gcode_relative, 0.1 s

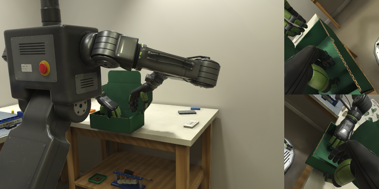R 373 -128 901, -3 7 -100, 0 100 7, 34, tips 15 22 124, 21 71 125, 4 71 125, -12 72 121, -28 74 110. L 375 41 819, 9 4 -100, 1 100 4, 34, tips 15 -23 124, 21 -71 125, 4 -71 125, -12 -71 122, -27 -74 109. Base. Camera -601 -675 1184, 87 47 -18, 47 -88 -3

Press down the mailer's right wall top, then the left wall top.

T1 G91 G1 X1.4 Y-0.9 Z-1.6 A0.0 B0.0 C0.5 S33.6
T2 G91 G1 X0.0 Y0.0 Z0.0 A0.0 B0.0 C0.0 S40.1
